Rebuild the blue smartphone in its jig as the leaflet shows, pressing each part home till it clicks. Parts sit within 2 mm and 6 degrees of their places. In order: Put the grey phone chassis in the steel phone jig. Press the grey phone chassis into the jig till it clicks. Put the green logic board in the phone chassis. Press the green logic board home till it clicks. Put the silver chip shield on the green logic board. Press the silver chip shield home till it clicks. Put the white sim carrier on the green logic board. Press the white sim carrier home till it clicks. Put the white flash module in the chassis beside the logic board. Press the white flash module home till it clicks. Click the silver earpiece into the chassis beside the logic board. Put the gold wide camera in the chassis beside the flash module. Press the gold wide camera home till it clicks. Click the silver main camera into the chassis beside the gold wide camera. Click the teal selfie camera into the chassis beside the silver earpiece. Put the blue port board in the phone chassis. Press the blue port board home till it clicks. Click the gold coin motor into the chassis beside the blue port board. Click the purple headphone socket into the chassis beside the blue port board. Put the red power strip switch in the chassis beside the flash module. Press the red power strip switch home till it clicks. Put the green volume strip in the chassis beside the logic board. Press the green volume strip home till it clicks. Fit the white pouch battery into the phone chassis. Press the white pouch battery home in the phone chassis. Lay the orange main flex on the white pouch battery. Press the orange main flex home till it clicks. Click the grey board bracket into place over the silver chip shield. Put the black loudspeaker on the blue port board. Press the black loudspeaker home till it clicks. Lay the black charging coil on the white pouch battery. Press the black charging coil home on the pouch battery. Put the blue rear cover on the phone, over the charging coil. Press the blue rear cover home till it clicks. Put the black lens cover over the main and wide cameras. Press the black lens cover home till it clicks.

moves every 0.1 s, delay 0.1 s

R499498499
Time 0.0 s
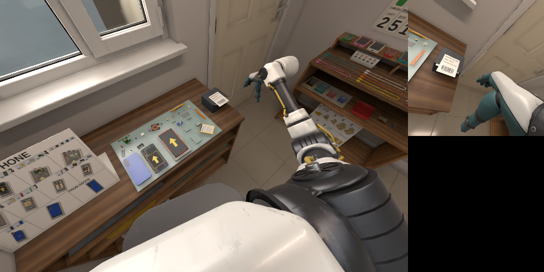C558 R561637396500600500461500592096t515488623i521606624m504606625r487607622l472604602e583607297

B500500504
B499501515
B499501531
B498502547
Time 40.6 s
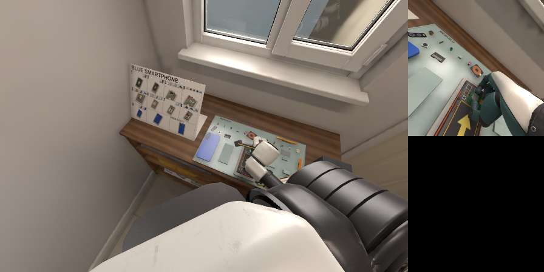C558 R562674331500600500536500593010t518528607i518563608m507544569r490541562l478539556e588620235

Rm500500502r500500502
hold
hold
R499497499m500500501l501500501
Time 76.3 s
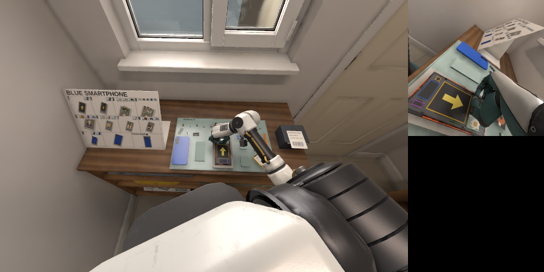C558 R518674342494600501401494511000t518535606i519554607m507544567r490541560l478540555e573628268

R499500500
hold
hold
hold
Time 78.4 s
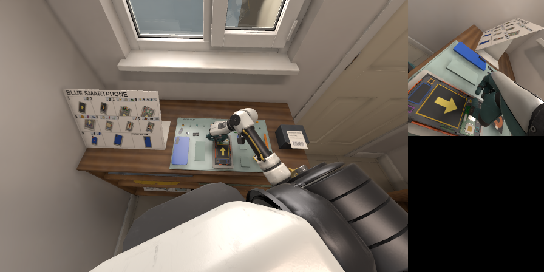C558 R516673345495600501401495512002t518534607i518560607m506543574r491540566l479539560e569630270

hold
R501496499500501501500t500499500i500501501
R502494499500503501500
R505494498501506502500i500501500
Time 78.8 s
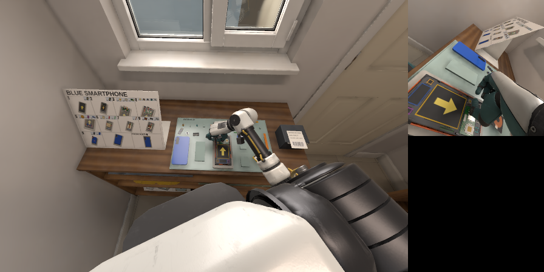C558 R516672345494600501401494514003t518534607i518561608m506543574r491540566l479539560e570629270

R507496498501508503500t500499500
R507498498501508503500
R506499498500506503500
R503500498500504502500
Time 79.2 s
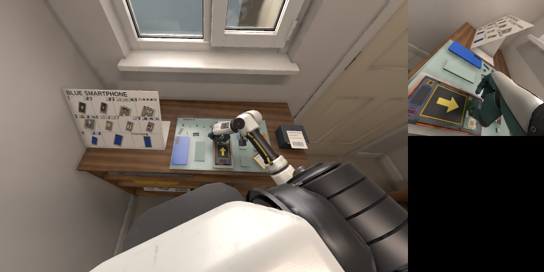C558 R518671344491600502403490523004t517533607i518561608m506543574r491540566l479539560e576627267

hold
hold
hold
R499502497500501500500
R498504495500502500500
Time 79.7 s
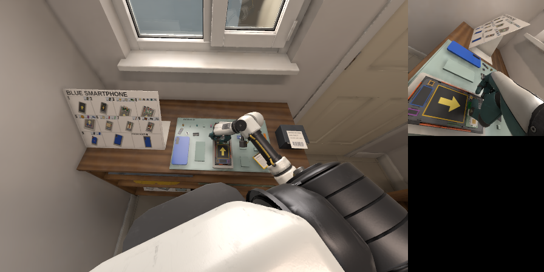C558 R519671344490599502404489525004t517533607i518561608m506543574r491540566l479539560e578627266

R498506495
R498505497501502500500
R499504498
R499502499
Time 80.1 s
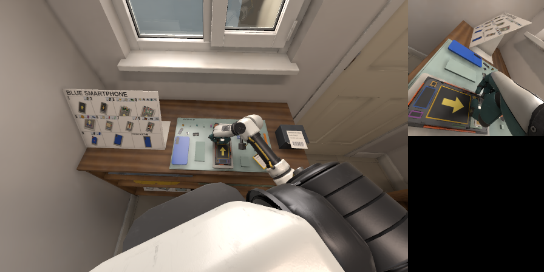C558 R519674343490599503404489527004t517533607i518561608m506543574r491540566l479539560e577628263

hold
R499500500
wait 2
Rt500505500i500495500
hold
Ri501495500
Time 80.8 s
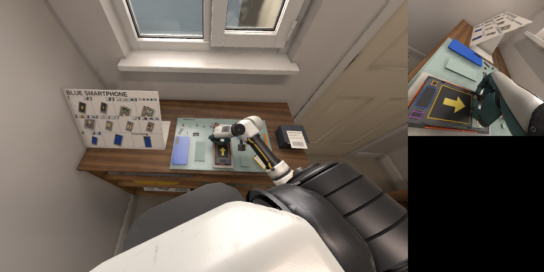C558 R519674343490599503404489527001t518535606i518559608m506543574r491540566l479539560e576628263

Ri501495500
Rt500498500i500497500
Rt500498499i500498498m500500499l500500499
Rt500501498i500497497m500500497r500500497l500500497
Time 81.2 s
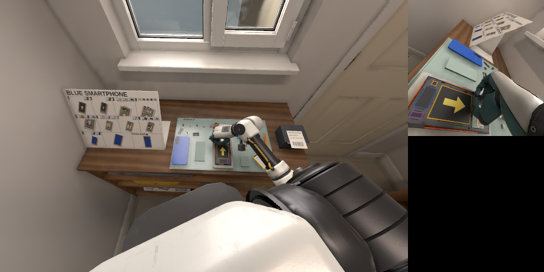C558 R518674343490599503404489527000t518536606i519556609m506543574r491540566l479539560e576628263

Rl501500497
Rt501503499i501496498m500500497r500500497
Rm500500497r500500497l501501497
Rm500500497
